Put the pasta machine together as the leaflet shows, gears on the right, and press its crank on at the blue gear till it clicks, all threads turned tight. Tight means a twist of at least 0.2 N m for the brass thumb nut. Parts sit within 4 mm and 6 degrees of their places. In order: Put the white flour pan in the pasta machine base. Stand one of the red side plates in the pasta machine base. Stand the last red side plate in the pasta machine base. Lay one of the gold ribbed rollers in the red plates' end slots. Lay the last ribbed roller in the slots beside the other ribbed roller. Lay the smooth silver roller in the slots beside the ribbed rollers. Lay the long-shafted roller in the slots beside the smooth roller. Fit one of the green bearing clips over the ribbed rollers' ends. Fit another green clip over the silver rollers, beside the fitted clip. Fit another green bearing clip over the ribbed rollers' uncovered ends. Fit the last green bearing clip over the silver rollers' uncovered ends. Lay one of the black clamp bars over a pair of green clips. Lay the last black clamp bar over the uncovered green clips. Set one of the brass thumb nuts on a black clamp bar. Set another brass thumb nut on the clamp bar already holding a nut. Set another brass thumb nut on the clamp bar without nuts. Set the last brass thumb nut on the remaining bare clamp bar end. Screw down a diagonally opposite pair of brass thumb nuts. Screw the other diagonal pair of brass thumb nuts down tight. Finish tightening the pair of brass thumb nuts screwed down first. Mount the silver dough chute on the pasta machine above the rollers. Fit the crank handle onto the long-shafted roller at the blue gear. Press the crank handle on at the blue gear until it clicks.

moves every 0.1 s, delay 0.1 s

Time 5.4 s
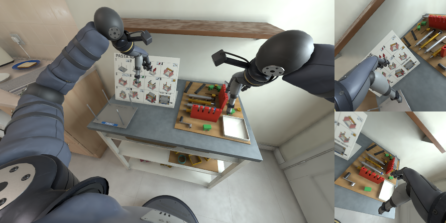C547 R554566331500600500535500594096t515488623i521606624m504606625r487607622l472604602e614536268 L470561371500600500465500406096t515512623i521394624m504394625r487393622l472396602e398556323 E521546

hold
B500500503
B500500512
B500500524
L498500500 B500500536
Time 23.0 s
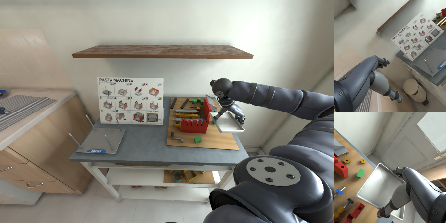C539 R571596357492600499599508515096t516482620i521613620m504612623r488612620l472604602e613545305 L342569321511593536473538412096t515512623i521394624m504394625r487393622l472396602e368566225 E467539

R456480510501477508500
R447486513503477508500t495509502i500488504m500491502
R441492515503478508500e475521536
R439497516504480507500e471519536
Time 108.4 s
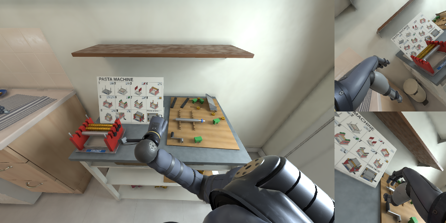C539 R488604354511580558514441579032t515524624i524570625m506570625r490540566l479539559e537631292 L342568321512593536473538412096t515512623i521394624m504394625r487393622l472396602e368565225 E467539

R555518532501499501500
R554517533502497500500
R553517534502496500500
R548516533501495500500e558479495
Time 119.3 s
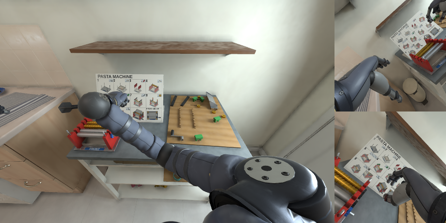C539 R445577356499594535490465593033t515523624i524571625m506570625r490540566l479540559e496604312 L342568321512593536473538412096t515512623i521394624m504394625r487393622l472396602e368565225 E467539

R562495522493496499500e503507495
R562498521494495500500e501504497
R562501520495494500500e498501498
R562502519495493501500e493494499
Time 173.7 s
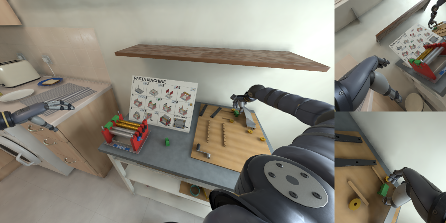C539 R619616405521598499504500600050t515514625i523579626m506579625r490540566l479539560e614552303 L378584347535582545450557435096t515512623i521394624m504394625r487393622l472396602e380579244 E467539

hold
hold
R501504500e499494503
R502509500
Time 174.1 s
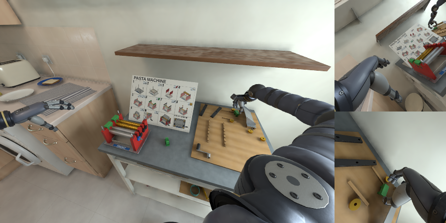C539 R619616406520598499504500600050t515514625i523579626m506579625r490540566l479539560e614552303 L378584347535582545450557435096t515512623i521394624m504394625r487393622l472396602e380579244 E467539

R502511500
R502511500
R502509500
R502507500
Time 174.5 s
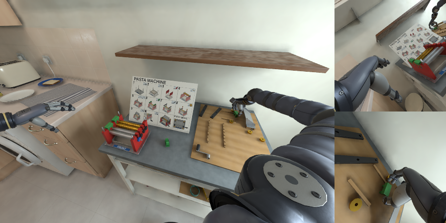C539 R620622406521598499504500600050t515514625i523579626m506579625r490540566l479539560e614552305 L378585347535582545450557435096t515512623i521394624m504394625r487393622l472396602e380580244 E467539

R501504499
hold
hold
Rt500505500i500496500m500496500
Ri500495500m500495500
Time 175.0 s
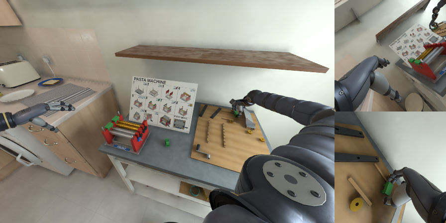C539 R620624405521598499504500600050t515514625i523579626m506579625r490540566l479539560e613553305 L378585347535582545450557435096t515512623i521394624m504394625r487393622l472396602e380580244 E467539

Rt500505500i500495500m500495500
Rt500505500i500494500m500495500
Ri500494500m500495500
Rt500501500i500499500m501500500
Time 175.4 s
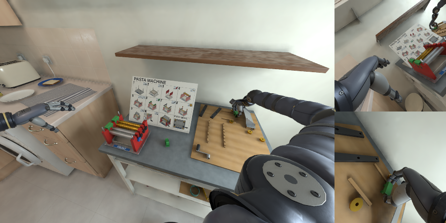C539 R620624405521598499504500600038t515520625i524573626m506573625r490540566l479539560e613553305 L378585347535582545450557435096t515512623i521394624m504394625r487393622l472396602e380580244 E467539

Rt501506499i500498499m500499499r500500499l500500499
Rt501512498i500496499m500497499r500500497l500500497
Rt501514497i499493498m499494498l501500497
Rr500500497l501501497
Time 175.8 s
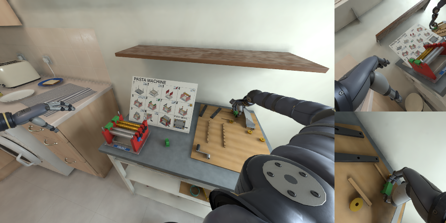C539 R620624405520598499504500600036t515521625i524572625m506572625r490540564l479539558e613553305 L378585347535582545450557435096t515512623i521394624m504394625r487393622l472396602e380580244 E467539

Rt501513497i499492498m500493498r500500497l501501498
Rr500500497l500500498
Rr500500497l500500498
R500499500
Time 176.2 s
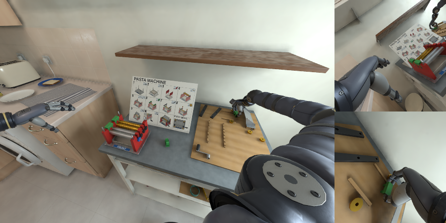C539 R620624405521598499504500600036t515521624i524571625m506572625r491540561l479540555e613553305 L378585347535582545450557435096t515512623i521394624m504394625r487393622l472396602e380580244 E467539

R500495500i499493499r500501497l500501498
R500490500
R500487500
R499486500499500500500r499501499l500501499
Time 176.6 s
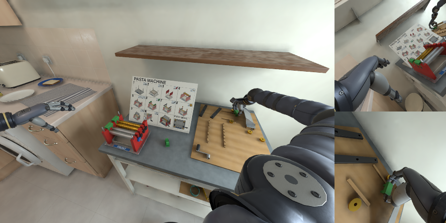C539 R620621406520598499504500600036t515521624i524571625m506572625r491541558l479541552e614552305 L378585347535582545450557435096t515512623i521394624m504394625r487393622l472396602e380580244 E467539

R498488502497502498500
R497491505493504496500
R494493509488506494500r500501499
R492494512484508492500
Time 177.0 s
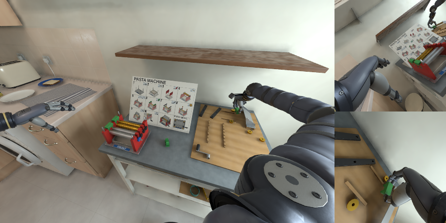C539 R619616407525596488510510599036t515521624i523571625m506572625r490542557l478542552e610553311 L378585347535582545450557435096t515512623i521394624m504394625r487393622l472396602e380580244 E467539

R490495514481510490500
R488495514478512489500
R485495509478512488500
R482495503480512486500
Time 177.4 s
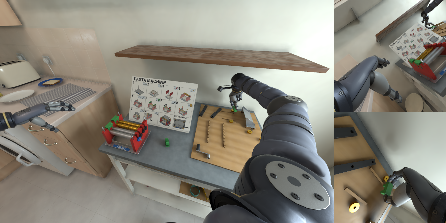C539 R615614411533585459526533591036t515521624i523571625m506572625r490542556l478542551e597556326 L378585347534582545450557435096t515512623i521394624m504394625r487393622l472396602e380580244 E467539

R477496489484513484500
R471497476487515483500
R474500472489514485500
R478503474492513490500e494501503
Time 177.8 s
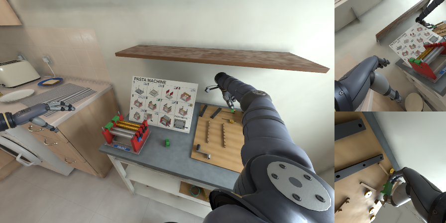C539 R605612404538565435552543574036t515521624i523571625m506572625r490542556l478542551e579557338 L378585347535582545450557435096t515512623i521394624m504394625r487393622l472396602e381580244 E467539

R485505475498508496500e516498493
R492504474504503500500e537495478
R498503471507500501500e543494472
R500502468510498503500
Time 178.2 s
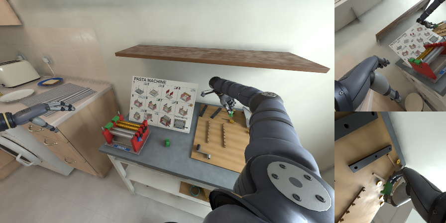C539 R599613391536564432560539569036t515521624i523571625m506572625r490542556l478542551e590556331 L378585347535582545450557435096t515512623i521394624m504394625r487393622l472396602e380580244 E467539

R501503465514496506500
R503503463517494507500
R505503459520493509500
R507503453523491511500
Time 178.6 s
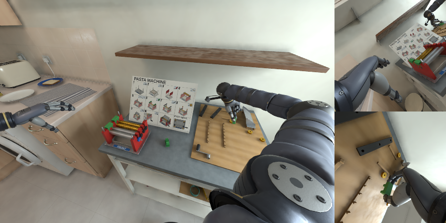C539 R600615379535579450552528581036t515521624i523571625m506572625r490542556l478542551e606554316 L378585347535582545450557435096t515512623i521394624m504394625r487393622l472396602e380580244 E467539

R507503452523490512500
R505503457520491511500e526498422
R504503467515493510500
R502503478511495507500
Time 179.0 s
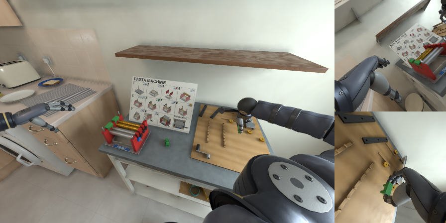C539 R602617362526595482538507592036t515521624i523571625m506572625r490542556l478542551e622552284 L378585347535582545450557435096t515512623i521394624m504394625r487393622l472396602e380580245 E467539

R502502487506496504500
R500501495502498503500
R500500498t502514498r500501499l500500499
hold
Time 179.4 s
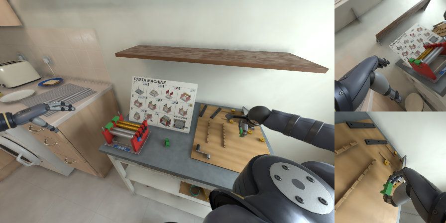C539 R603618357521597491533501594036t515521624i523571625m506572625r490542556l478542551e624552269 L378585347535582545450557435096t515512623i521394624m504394625r487393622l472396602e380580244 E467539

R500500500
hold
hold
R500505500
R500510500501499501500
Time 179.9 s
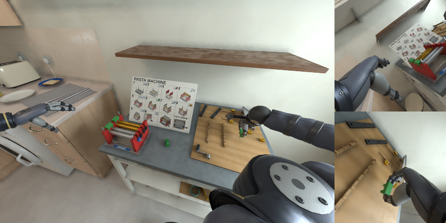C539 R603618357521597491533502594036t515521625i523572625m506572625r490543555l478542551e624552269 L378585347535582545450557435096t515512623i521394624m504394625r487393622l472396602e380580244 E467539

R500510500
R501509500
R500508500
R500507500
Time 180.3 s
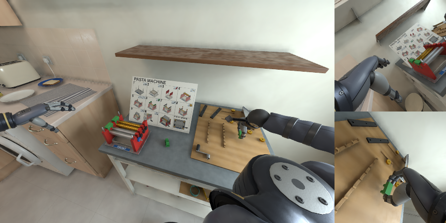C539 R603622357520598492532501595036t515521625i523572625m506572625r490543555l478542551e624552269 L378585347535582545450557435096t515512623i521394624m504394625r487393622l472396602e380580244 E467539

R500504500
hold
hold
hold
Rt500507499i500496500m500497500
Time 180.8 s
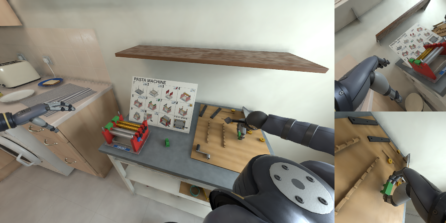C539 R603624357520598492532501595036t515521625i523572625m506572625r490543555l478542551e624552270 L378585347535582545450557435096t515512623i521394624m504394625r487393622l472396602e380580244 E467539

R500499500500500501500t500501500i500499500m500499500
R500499500500500500500t500498500i500501500m500501500
Rt500497500i500503500m500503500
Rt500497500i500504500m500504500
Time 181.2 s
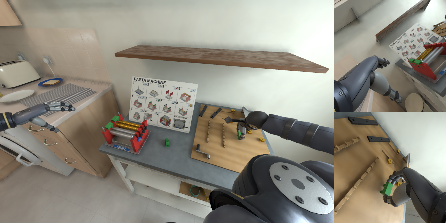C539 R603624357520598492532501595039t515519625i524573626m507573625r490543555l478542551e624552270 L378585347535582545450557435096t515512623i521394624m504394625r487393622l472396602e380580244 E467539

Rt500495500i500505500m500506500r500499502l500499501
Rt500496500m500504500r500498506l501498505
Rt500498500r500499504l501499504
Rr500497504l501498504
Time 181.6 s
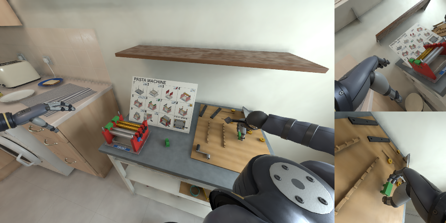C539 R603624357520598492532501595049t515514625i524578626m507579625r490541559l478540554e624552270 L378585347535582545450557435096t515512623i521394624m504394625r487393622l472396602e380580244 E467539

Rr500498504l500499504
R500498500
R499492500r500500502l500501503
R497487501500499500500r500500502
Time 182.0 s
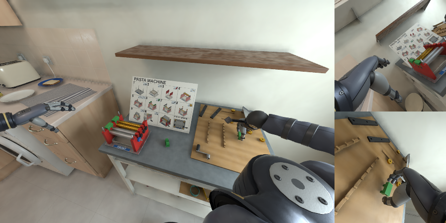C539 R603623357520598492532501595050t515514625i524578626m507579625r490539564l478539558e624552270 L378585347535582545450557435096t515512623i521394624m504394625r487393622l472396602e380580244 E467539

R497488501500494500500
R498492500500488501500r500501501
R500495499500484502500r500501501e500499484
R501497499501482503500t500505500i500495500m500496500
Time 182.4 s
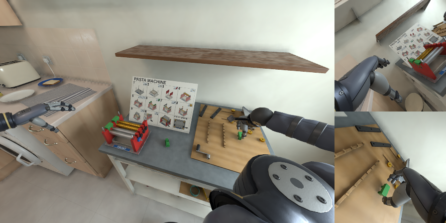C539 R602619357520598494521501598050t515514625i524578626m507579625r490540565l478540560e624550267 L378585347535582545450557435096t515512623i521394624m504394625r487393622l472396602e381580244 E467539

R501498499501481503500i500494500m500495500
R501498499500481503500t500506500i500494500m500495500
R501499499500481503500t500502500i500499500m500499500
R501500499500481503500t500506498i500497499m500497499r500500499l501500499
